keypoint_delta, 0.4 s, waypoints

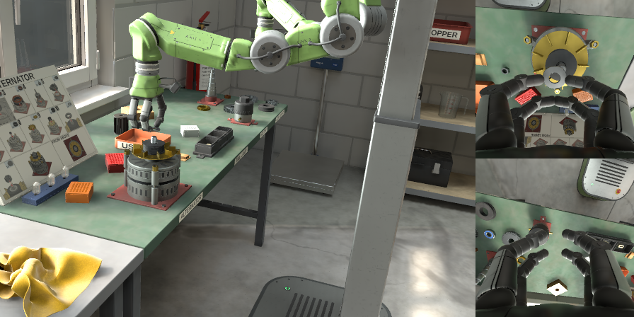R 118 372 1955, 0 100 0, -9 0 -100, 23, tips 18 -19 146, 18 20 147, -18 19 146, -18 -19 147. L -207 438 1319, 0 100 0, -28 0 -96, 28, tips 18 22 131, 18 -23 131, -18 -6 130, -18 6 130. Base. Camera 614, 3 36 93, 100 -8 0

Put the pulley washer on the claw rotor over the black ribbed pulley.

R500500500501500504500500495t500500500i500500500m500499500r500500500 L503515487504499514496499487t500493497i500510496m500507496r500493496 B500500500
